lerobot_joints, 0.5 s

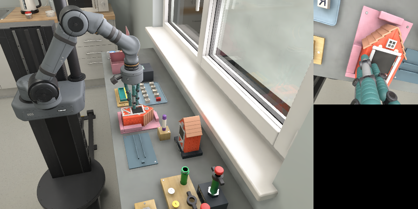R joints -28 -72 27 103 -16 59 -66, 138 430 909, 0 0 -100, 50 87 0, 19. Torso joints 710. Camera 1037 318 1557, -79 20 -58, 24 97 1
{"j1.pos": -27.8, "j2.pos": -72.0, "j3.pos": 27.1, "j4.pos": 102.7, "j5.pos": -16.0, "j6.pos": 59.0, "j7.pos": -65.8, "grip.pos": 14, "t1.pos": 709.8}

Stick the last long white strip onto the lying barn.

{"j1.pos": -27.2, "j2.pos": -73.1, "j3.pos": 21.7, "j4.pos": 104.0, "j5.pos": -17.5, "j6.pos": 61.9, "j7.pos": -65.8, "grip.pos": 21, "t1.pos": 709.8}
